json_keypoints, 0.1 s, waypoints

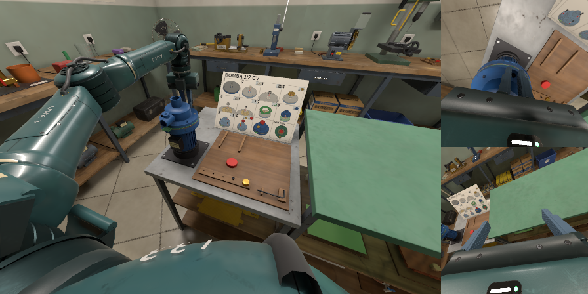R 214 -502 483, 86 4 -50, -3 -99 -14, 110. L 603 361 210, 0 -1 -100, 24 -97 1, 14. Base. Head 20 42. Camera 107 29 497, 69 26 -68, 35 -94 0
{"right": {"points": [110.5, -507.0, 543.2, 216.3, -437.6, 492.2, 211.8, -566.2, 473.6]}, "left": {"points": [602.5, 362.4, 329.5, 606.8, 345.0, 209.7, 598.7, 377.9, 209.4]}, "base": [0.0, 0.0, 0.000], "head": [0.355, 0.741]}

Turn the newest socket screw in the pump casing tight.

{"right": {"points": [110.7, -507.1, 542.9, 216.6, -437.8, 491.8, 212.0, -566.4, 473.2]}, "left": {"points": [601.6, 365.5, 329.5, 608.1, 356.6, 209.6, 594.8, 371.6, 209.4]}, "base": [-0.3, 0.1, 0.000], "head": [0.337, 0.737]}
